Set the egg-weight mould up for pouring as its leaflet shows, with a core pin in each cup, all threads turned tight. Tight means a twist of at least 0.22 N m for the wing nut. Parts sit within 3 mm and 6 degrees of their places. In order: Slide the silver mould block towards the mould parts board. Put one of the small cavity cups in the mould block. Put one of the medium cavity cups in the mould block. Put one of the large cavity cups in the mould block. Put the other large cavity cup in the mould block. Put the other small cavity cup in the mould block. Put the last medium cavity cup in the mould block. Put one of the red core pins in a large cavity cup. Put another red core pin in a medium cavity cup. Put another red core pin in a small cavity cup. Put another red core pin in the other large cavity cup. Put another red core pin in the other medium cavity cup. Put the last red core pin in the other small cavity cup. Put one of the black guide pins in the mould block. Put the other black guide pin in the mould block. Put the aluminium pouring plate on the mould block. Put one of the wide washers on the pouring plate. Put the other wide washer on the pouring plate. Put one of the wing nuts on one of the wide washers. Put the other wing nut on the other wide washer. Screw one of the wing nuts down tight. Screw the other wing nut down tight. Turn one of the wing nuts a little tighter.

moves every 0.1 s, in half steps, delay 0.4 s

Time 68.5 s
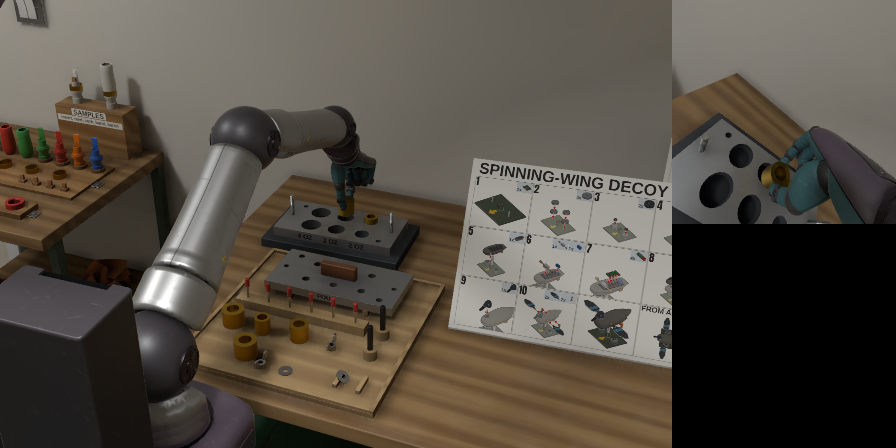C530 R503714654500600499533501594016t515524624i515566625m507545563r490543556l478542551e466635548

hold
R503496497
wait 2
R503498497
R501500496501500498500
R502502494
R501506496
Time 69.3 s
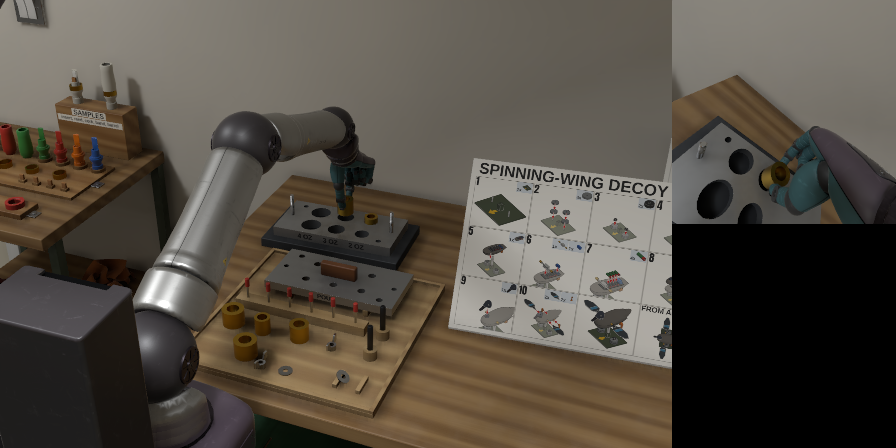C530 R503715655500600500533500594016t515524624i515566625m507545563r490543556l478542551e466636549

R501510496
R500512497
R500514497
R500512497
R500514497
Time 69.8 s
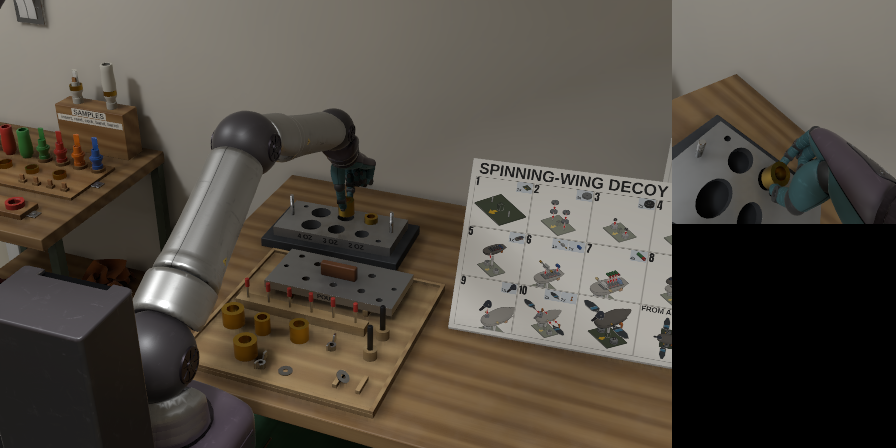C530 R503715655501600501533499594016t515524624i515566625m507545563r490543556l478542551e466636549

R501514498
R503516497
R501512498
R501510496
R501508496
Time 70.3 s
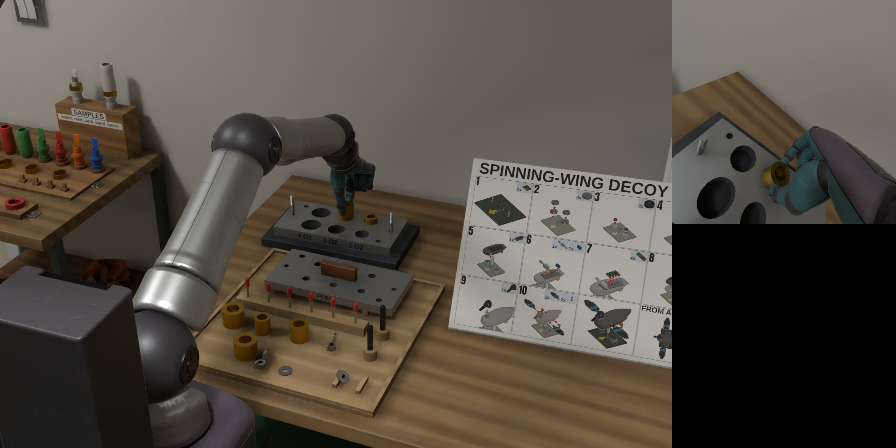C530 R503719655501600501533499594016t515524624i515566625m507545563r490543556l478542551e466637550

hold
hold
hold
hold
Rt500513497i502486496
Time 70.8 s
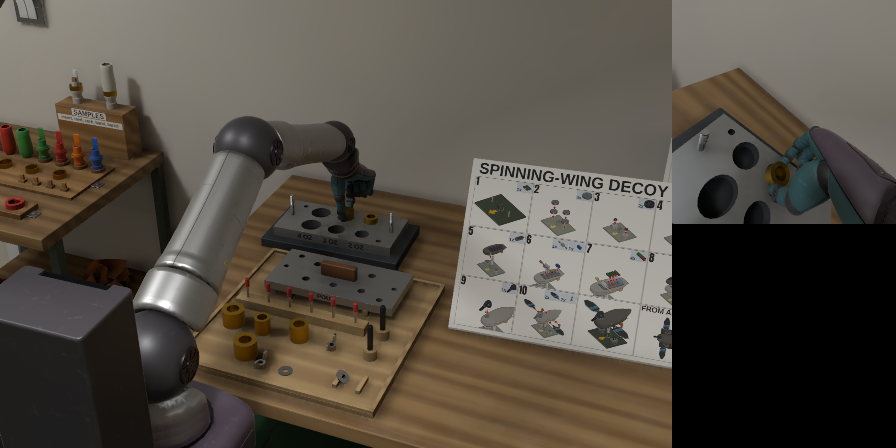C530 R503722655500600501533499594016t515524624i515566625m507545563r490543556l478542551e466638550

Rt500502500i500498500
Rt500498500i500502500
R500490497t500497500i500504500
R498472490t500493500i500508500m500499502r500499501l500499501
R489456475t500485500i501517500m500499505r500499502l500500503
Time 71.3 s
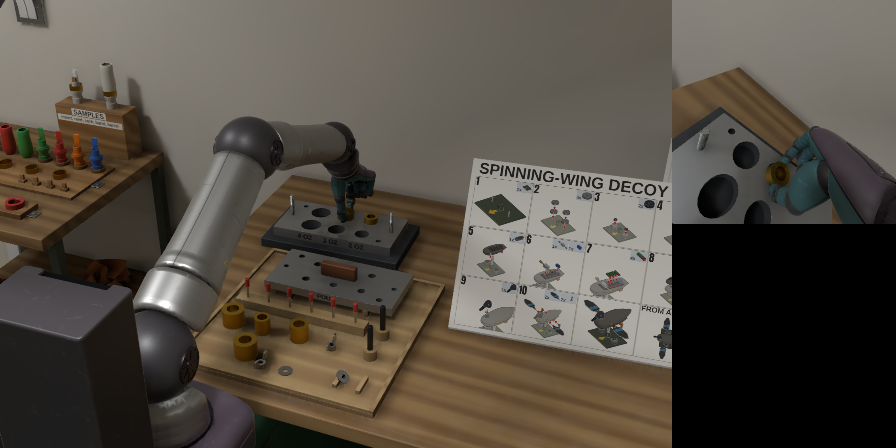C530 R503722655500600501533499594017t515524624i515566625m507545563r490543556l478542551e466639550

R474456437502498501500t500489500i501514500m500499506r500498506l500499504
R456470396i500508500m500500506r500499504l501498506
R445484363500496500500m500500506r500498506
R436492345m500499505r500499505l500500502
R434496338l500500502
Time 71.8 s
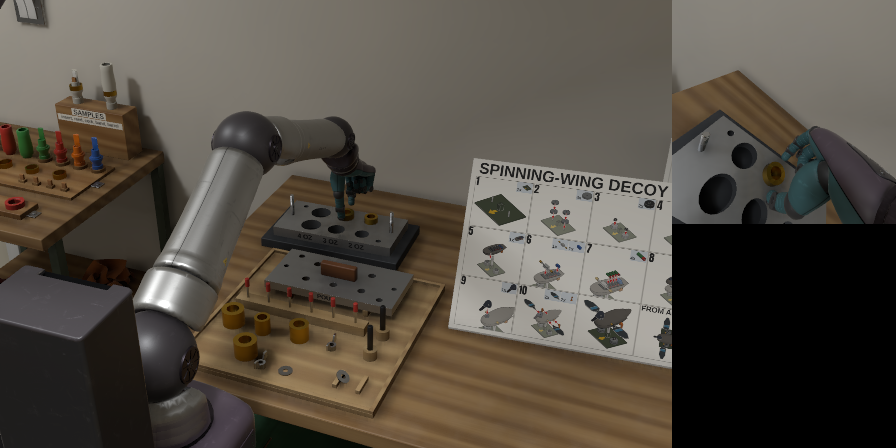C530 R503718653501600501533499594035t515512625i515581626m507544566r490542557l478542553e466636549

R432498337499498502500
R431498336499496502500r500500501l501499502
R434498336
R434498336497496500500
R432498337
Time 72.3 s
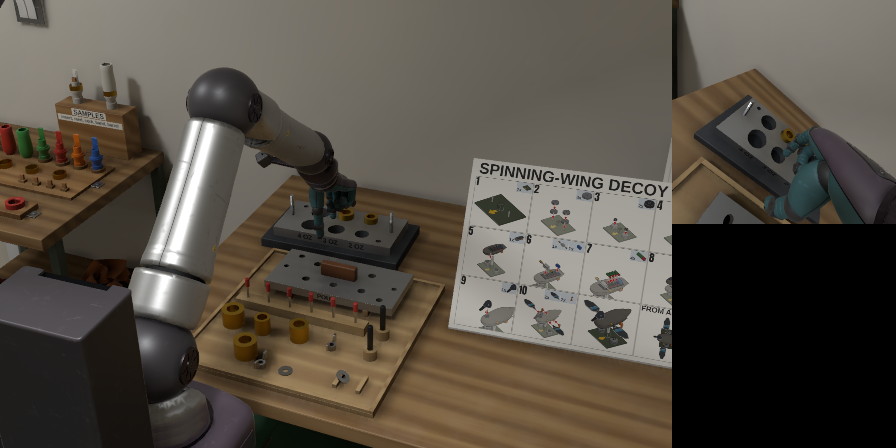C530 R492715628501600502532498595040t515509624i515585626m507543574r490540565l478540558e461614534

R432498337
R432498337499496502500
R432498337
R435498337499496502500
R434500338
